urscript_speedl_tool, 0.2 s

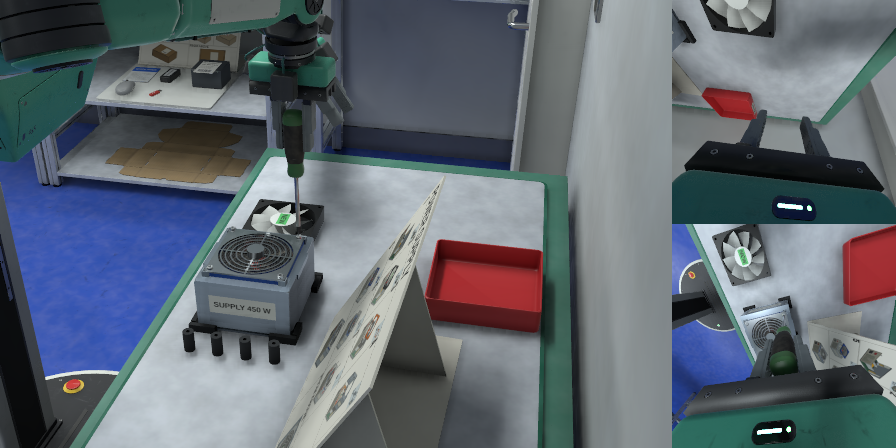R -61 526 1107, 1 100 0, 96 -1 -28, 29. L 6 593 1361, 54 82 -17, 30 0 95, 50. Base. Camera 795, 0 52 86, 100 0 0

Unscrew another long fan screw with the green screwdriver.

speedl(in_tool([-0.003, -0.001, 0.000, 0.00, 0.05, 2.05]), a=5) # right
rq_move(255) # right
speedl(in_tool([0.000, 0.000, 0.000, 0.00, 0.00, 0.00]), a=5) # left
rq_move(139) # left
set_base([0.000, 0.000, 0.00])
